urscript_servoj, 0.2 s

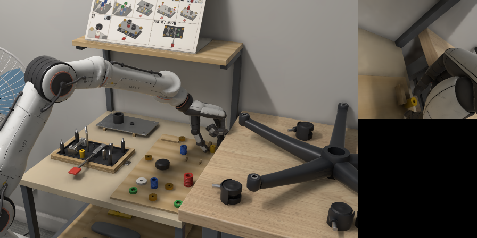R joints 19 32 82 -53 37 34, 759 -318 40, -2 -25 -97, 82 -56 13, 20, tips 21 37 177, 21 96 178, 9 62 105, -14 57 94, -30 56 85. Torso joints 342. Base. Camera -494 -785 785, 81 39 -44, 43 -90 1
servoj([0.3250, 0.5613, 1.4259, -0.9173, 0.6387, 0.5891])
rq_move(217)
set_thumb([0.021, 0.037, 0.177])
set_index([0.021, 0.096, 0.178])
set_middle([0.009, 0.062, 0.105])
set_ring([-0.014, 0.057, 0.094])
set_little([-0.030, 0.056, 0.085])
set_torso([0.342])
set_base([0.000, 0.000, 0.0000])

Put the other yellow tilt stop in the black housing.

servoj([0.3244, 0.5632, 1.4314, -0.9267, 0.6305, 0.6050])
rq_move(216)
set_index([0.021, 0.096, 0.179])
